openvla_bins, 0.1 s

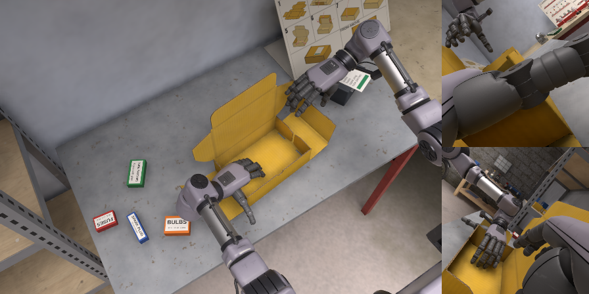R 248 -112 1054, -29 67 68, -79 23 -57, 96, tips 15 -12 123, 26 106 124, 5 106 125, -16 106 122, -39 100 104. L 87 108 1125, 44 15 88, -64 74 19, 73, tips 122 -1 33, 24 -91 126, 5 -88 125, -14 -84 122, -37 -92 108. Base. Camera 1028, -8 -50 -86

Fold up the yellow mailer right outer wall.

133 126 131 126 128 130 255 128 128 128 128 128 128 128 128 128 128 128 128 128 128 128 128 128 128 128 128 128 205 129 127 127 128 128 128 128 128 128 128 128 128 128 128 128 128 128 128
